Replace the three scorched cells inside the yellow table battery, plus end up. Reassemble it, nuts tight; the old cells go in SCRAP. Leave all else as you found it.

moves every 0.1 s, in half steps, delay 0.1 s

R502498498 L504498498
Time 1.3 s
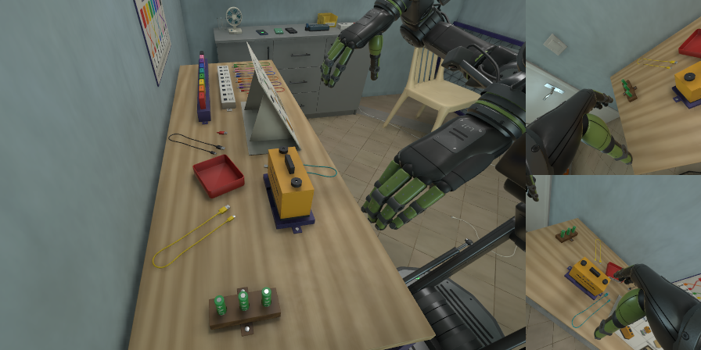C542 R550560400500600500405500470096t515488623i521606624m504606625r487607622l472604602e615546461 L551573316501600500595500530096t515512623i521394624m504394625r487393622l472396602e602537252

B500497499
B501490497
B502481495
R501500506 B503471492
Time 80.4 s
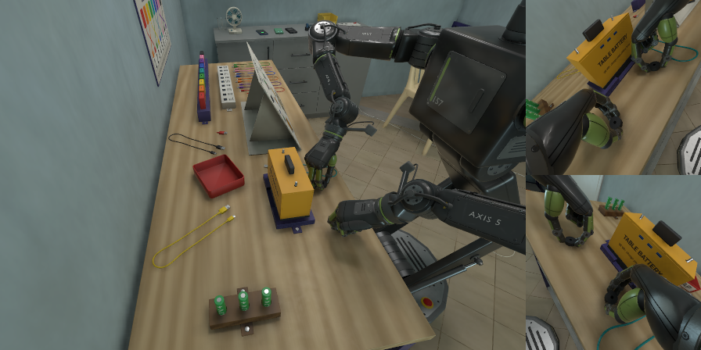C542 R545638394510599488424500435019t514530624i523563625m506564625r490543556l478542551e549560486 L553638352505599515594500467019t515470624i524436625m506436625r490457556l478458551e607557276

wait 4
L500500500
L500504500
L502506502
L502506502
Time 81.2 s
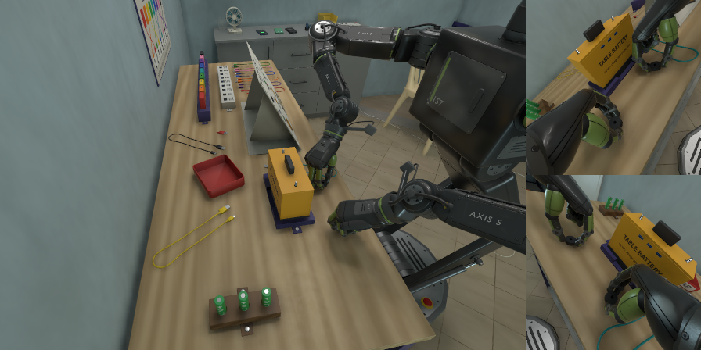C542 R545638394510599488424500435019t514530624i523563625m506564625r490543556l478542551e549560486 L553638351505599515594500467019t515470624i524436625m506436625r490457556l478458551e607558276

L502506502
L502498502t500487496i498507498m500506498
Lt501485496
hold
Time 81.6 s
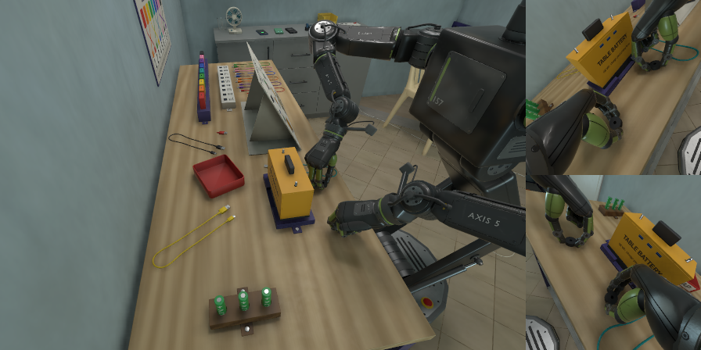C542 R545638394510599488424500435019t514530624i523563625m506564625r490543556l478542551e549560486 L553639352505599515594500467019t515470624i524436625m506436625r490457556l478458551e607558276

Li499507498m500507498
hold
hold
Rt501511497i500495498m500495498 Lt501489497i499505498m500505498
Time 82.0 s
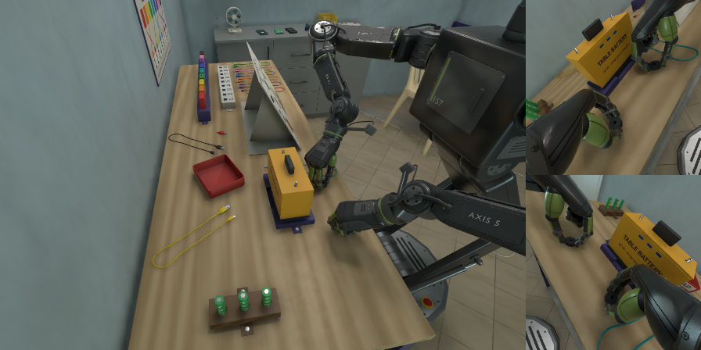C542 R545638394510599488424500435019t514530624i523563625m506564625r490543556l478542551e549560486 L553639352505599515594500467019t515470624i523436625m506436625r490457556l478458551e607558276

Rt500504499i500498499m500498499 Lt500496499i500502499m500502499
Rt500499500i500501500m500501500 Lt500501500i500499500m500499500
Rt500497500i499503500m500503500 Lt500503500i500497500m500497500
Lt500505500i500495500m500495500
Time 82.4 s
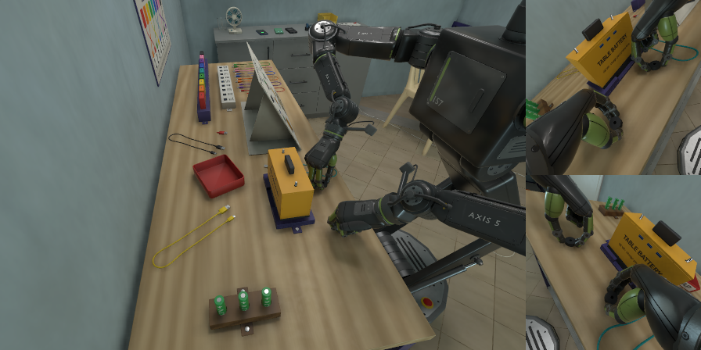C542 R545638394510599488424500435021t514529624i524564625m506565625r490543556l478542551e549560486 L553639352505599515594500467021t515471624i523435625m506436625r490457556l478458551e607558276

Lt500507500i500492500m500491500r500502504l501502502
Lt500505500i500495500m500491500r500501503l501503504
Lr500502506l500501504
Lm500496500r500500504l500501503
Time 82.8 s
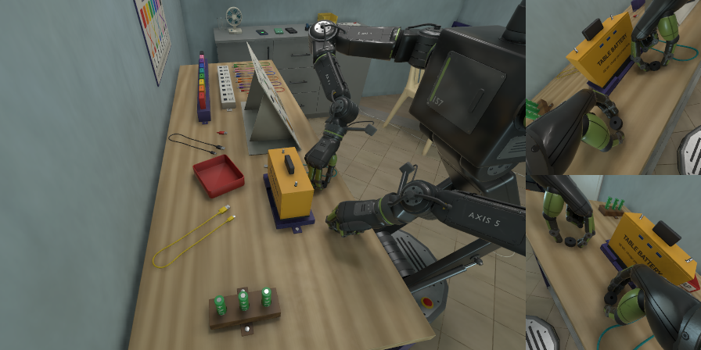C542 R545638394510599488424500435025t514527624i523566625m506567625r490543556l478542551e549560486 L553639352505599515594500467035t515478624i523428625m506428625r490458559l479460553e607558276

Lr500500504
R502496502 L502494500m501500500r500500502l500500502
R502484502 L502482500i500500501m501501501r500500502l500500502
R502468502i501501500r500499502l500499502 L500462502m500503500r500500502
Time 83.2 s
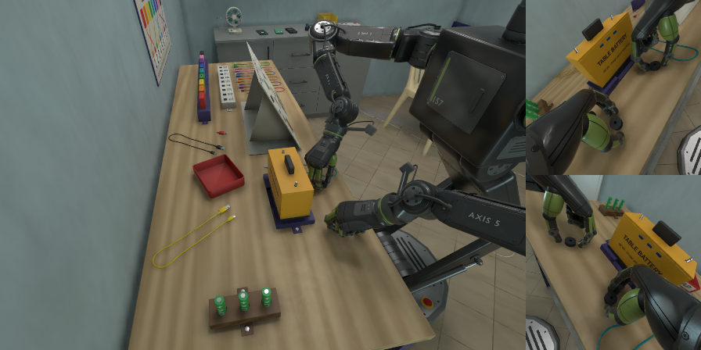C542 R545638394510599488424500435025t514527624i523566625m506567625r490543556l478542551e549560486 L553639352505599515594500466037t515479624i523428625m506424625r490459563l478461556e607558276

R501450512500502500500t501499500r500499503l501497503 L499432506500498500500l501500502
R497438528502506502500r500498507l501498505 L493406511498496500500r500501501
R493428557502512502500r500499506l500499503e533442551 L476390522496490500500m500501500r500501501e484432518
R491424581504516502500l500500502 L459386538494484501500l500500501e457422536
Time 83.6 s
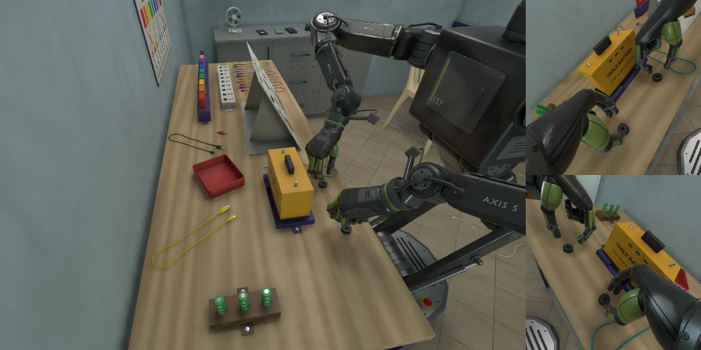C542 R544627398509599489422500438026t515526624i524567625m506567625r490540561l479539555e553550493 L551623353505599514595500469036t515479624i523428626m506427625r490459566l479461559e607547276

R487426596506518501500r500500502l500500502 L441394554492476501500e431422559
R485430604506520501500r500500502 L426410565492470501500e415428580
R486434606506522501500r500500502 L414432574490464501500e403436603
R488434608506522503500r500500502l501500502 L409452579488462501500e403450621
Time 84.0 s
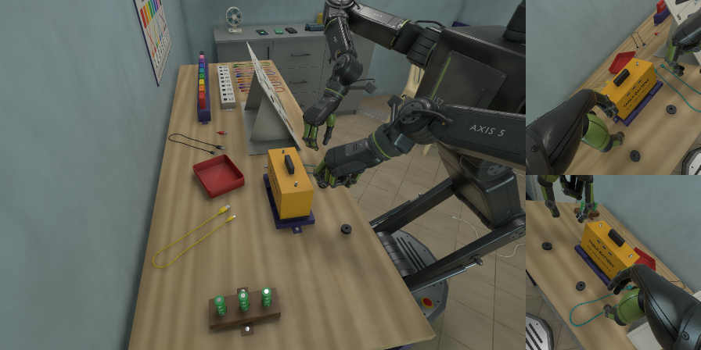C542 R540612419506599491413501450027t515526624i524567625m506567625r490540565l478539557e569542512 L537602364502600509599499488036t515479624i523428626m506428625r490460566l479461560e590531293

R486436608508522503500 L411476578488462501500e409472629
R486438608508522501500 L418502570490464501500e423494622
R486440606508522501500 L444528547494476503500e446514587
R485442604508522503500 L472546521496488502500e466524547
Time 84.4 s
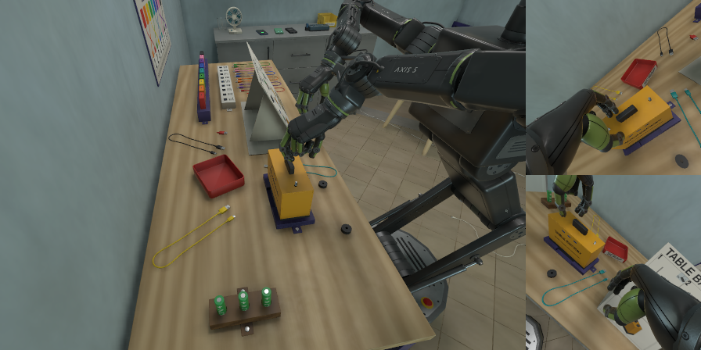C542 R537598442503600495406501465027t515526624i524567625m506567625r490540566l479539559e589546527 L518599380501600501599499515036t515479624i523428626m506428625r490460566l479461560e574529317

R487446596508520501500 L490544503
R490454583506518501500 L500530496
R492466563506514501500 L502516496
R494478541504508502500
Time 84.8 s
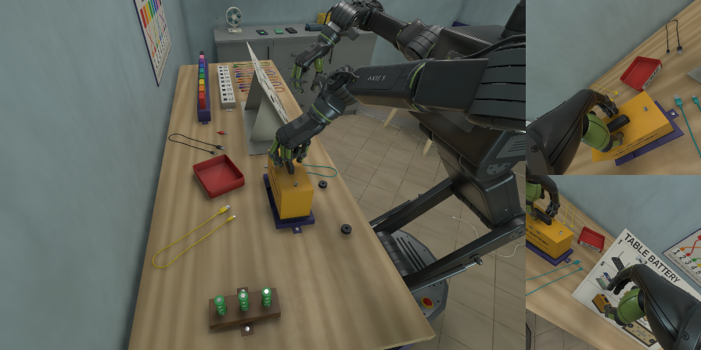C542 R534588462500600498402500479027t515526624i524567625m506567625r490540566l479539559e600554532 L516607381500600500598500518036t515479624i523428626m506428625r490460566l479461560e571533319

R498488520
R501494506
hold
R502498498
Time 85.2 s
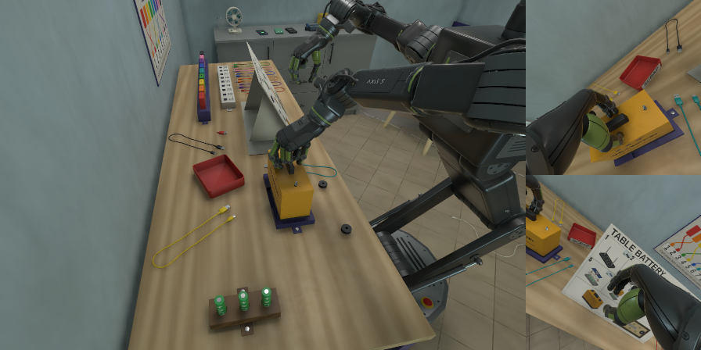C542 R533586466500600499402500482027t515526624i524567625m506567625r490540566l479539559e601555532 L515607381500600500598500518036t515479624i523428626m506428625r490460566l479461560e571533319

hold
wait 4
R504496496 L504498496
hold
hold
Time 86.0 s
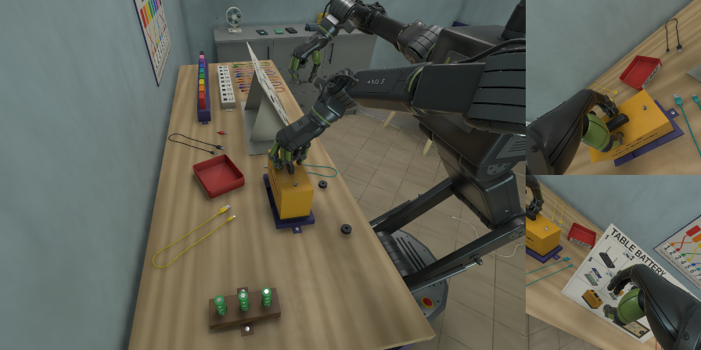C542 R533586466500600500402500481027t515526624i524567625m506567625r490540566l479539559e601555532 L516607381500600500598500517036t515479624i523428626m506428625r490460566l479461560e571533319

hold
L502498496t500496500i500506499m500504500
L499498494
Lt500496500i500506500m500504500
L502498498500498500500t500496500i500504500m500504500
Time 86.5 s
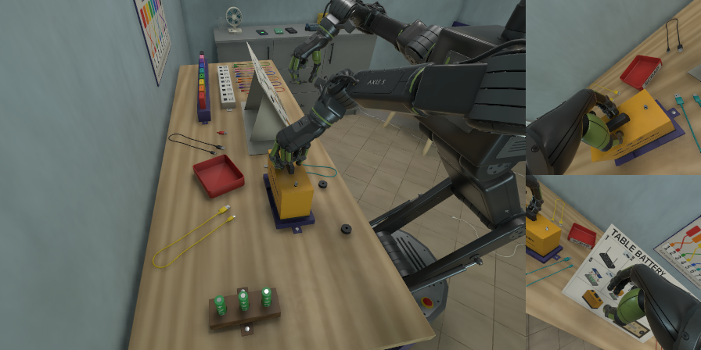C542 R533586466500600500402500481027t515526624i524567625m506567625r490540566l479539559e601555532 L515607380500600500598500517029t515476624i523432625m506431625r490460566l479461560e572533319

Li500504500m500504500
Lt500496500i500505500m500504500
Lt500496500m500504500
Lt500496500i500505500m500504500
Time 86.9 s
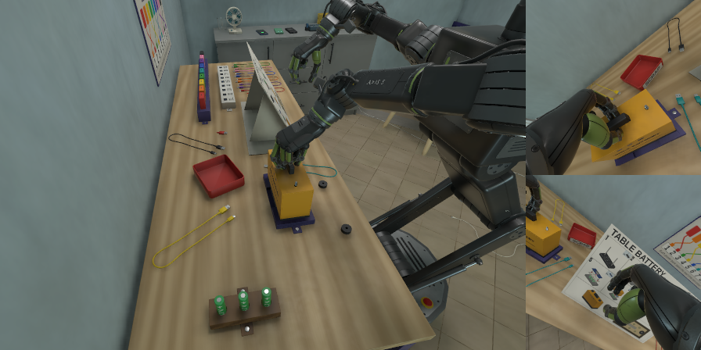C542 R533586466500600500402500481027t515526624i524567625m506567625r490540566l479539559e601555532 L515607380500600500598500518020t515472624i523438625m506435625r490460566l479461560e571533319

Lt500496500i500505500m500504500
Lt500496500i501500500m500504500
Lt500498500m500504500
Lt500501500i500499500m500505500
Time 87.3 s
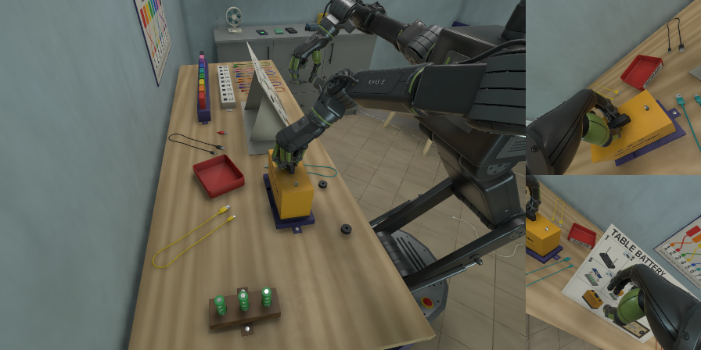C542 R533586466500600500402500482027t515526624i524567625m506567625r490540566l479539559e601555532 L515607380500600500598500518012t515468625i524441626m506440625r490460566l479461560e571533319

Lt501489497i499507498m500504498r500500499l500500499
Lt502477492i497513496m499509495r500500497l500500497
Lt503469486i497516493m499513492l501500497
Li497515494r500500497
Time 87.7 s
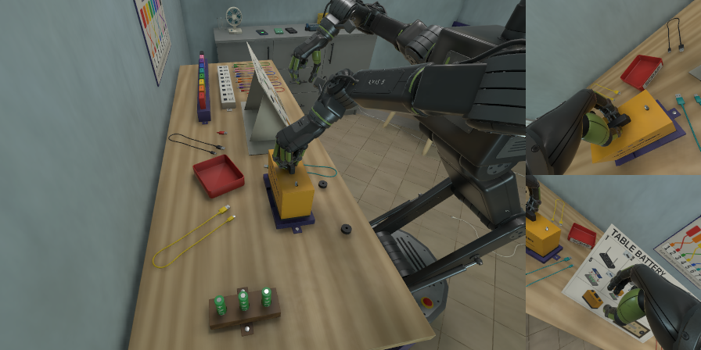C542 R533586466500600500402500482027t515526624i524567625m506567625r490540566l479539559e601555532 L515607380500600500598500518009t515466624i524442625m506442625r490460565l478461558e571533319

Lt504470487i497516494m499513493r500500498l502501497
hold
hold
hold
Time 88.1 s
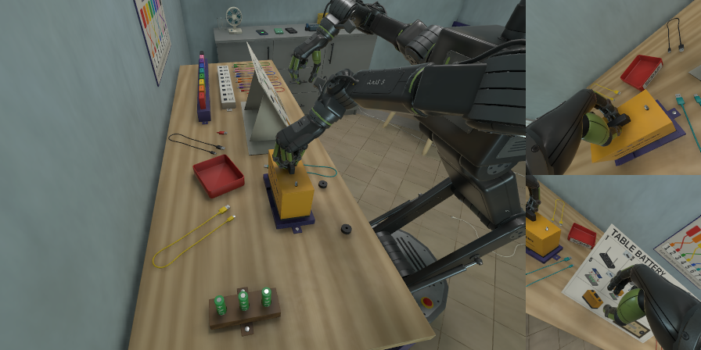C542 R533586466500600500402500482027t515526624i524567625m506567625r490540566l479539559e601555532 L515607380500600500598500518008t515466624i523443626m506442625r490460562l480462554e571533319

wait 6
L502486498
L502474498
L502464498
L504460498
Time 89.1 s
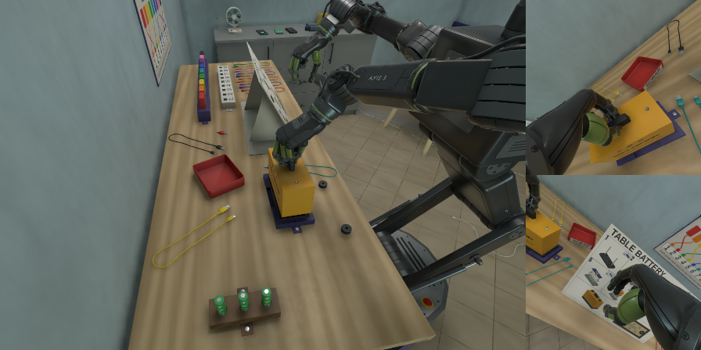C542 R533586466500600500402500481027t515526624i524567625m506567625r490540566l479539559e601555532 L515603380500600500598500518008t515465624i523443626m506442625r490460562l480462554e572531318

L504456498e510476501
L502452498e512474501
L502434498e516468501
L504412498e520464498
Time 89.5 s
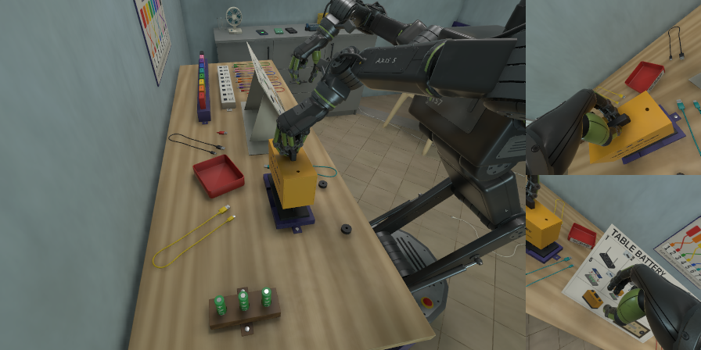C542 R533586466500600500402500482027t515526624i524567625m506567625r490540566l479539559e601555532 L515593380500600500598500518008t515465624i523443626m506442625r490460562l480462554e575525318

L504398496e524460496
L507402485e527464491
L512418455e535472467
L519442422e545486440
